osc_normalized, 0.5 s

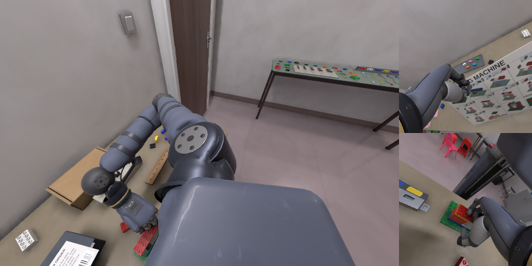R 234 -174 70, -3 2 -100, -93 37 4, 22, tips 16 20 107, 17 70 106, 6 43 74, -10 40 66, -21 39 59. L 396 360 321, 0 0 -100, -100 0 0, 0, tips 15 -41 124, 23 -50 125, 6 -49 125, -10 -41 60, -22 -40 55. Base. Head -83 46. Camera 58 -79 603, 8 -69 -72, -99 -12 0

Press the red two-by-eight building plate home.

[0.007, -0.005, 0.333, 0.000, 0.000, 0.000, 0.46, 0.000, 0.000, 0.000, 0.009, -0.020, -0.029, 0.000, 0.000, 0.000, 0.000, 0.000, 0.000, 0.000, 0.000, 0.000, 0.000, 0.000, 0.000, 0.000, 0.000, 0.000, 1.00, 0.000, 0.000, 0.000, 0.000, 0.000, 0.000, 0.000, 0.000, 0.000, 0.000, 0.000, 0.000, 0.000, 0.000, 0.000, 0.000, 0.000, 0.000, 0.000, 0.000]
